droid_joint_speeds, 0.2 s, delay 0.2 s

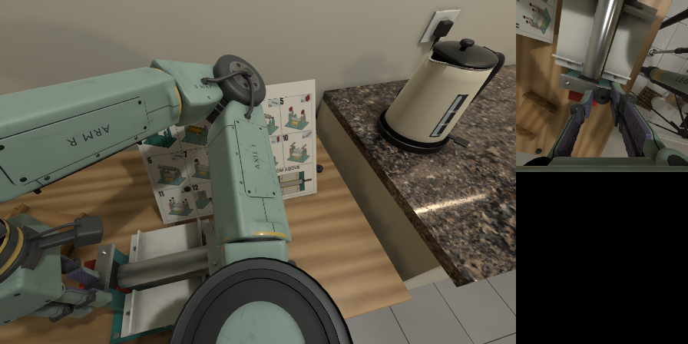R joints -5 100 -54 138 -56 105 -151, 288 250 982, 1 0 -100, -85 -53 -1, 29. Torso joints 617. Base. Head 2 52. Camera 231 2 1339, 62 2 -79, 3 -100 0

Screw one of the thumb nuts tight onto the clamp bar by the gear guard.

[0.30, 0.42, -0.08, 0.03, 0.14, -0.42, 1.66, 0.87, 0.000, 0.000, 0.000, 0.00, 0.00, 0.00]
